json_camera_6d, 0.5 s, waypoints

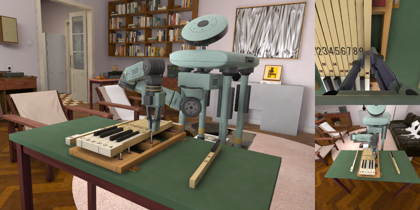R -18 89 933, -2 98 22, 84 13 -53, 14. Base. Camera 1229, 4 -98 -18
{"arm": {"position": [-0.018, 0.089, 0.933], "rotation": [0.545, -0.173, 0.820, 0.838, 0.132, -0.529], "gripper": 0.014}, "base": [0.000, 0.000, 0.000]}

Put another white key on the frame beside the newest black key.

{"arm": {"position": [-0.018, 0.091, 0.933], "rotation": [0.546, -0.174, 0.820, 0.838, 0.132, -0.530], "gripper": 0.024}, "base": [0.000, 0.000, 0.000]}
